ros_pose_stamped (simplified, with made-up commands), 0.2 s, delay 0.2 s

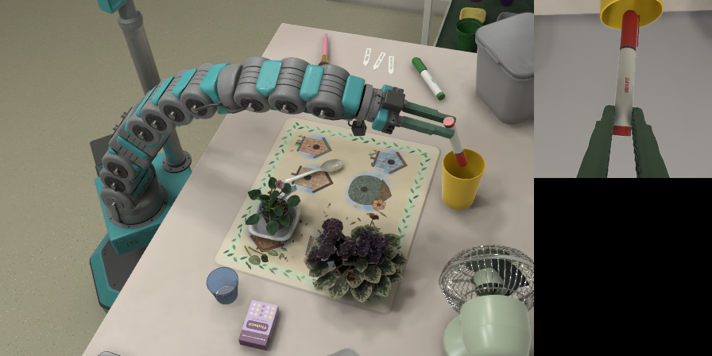R 595 629 993, 52 80 -29, -79 58 19, 18. Camera 1307 101 1894, -63 15 -76, 35 93 -11
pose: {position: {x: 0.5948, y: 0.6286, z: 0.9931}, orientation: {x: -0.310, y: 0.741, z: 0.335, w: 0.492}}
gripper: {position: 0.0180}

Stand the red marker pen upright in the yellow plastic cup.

pose: {position: {x: 0.5994, y: 0.6455, z: 0.9410}, orientation: {x: -0.331, y: 0.772, z: 0.285, w: 0.463}}
gripper: {position: 0.0082}
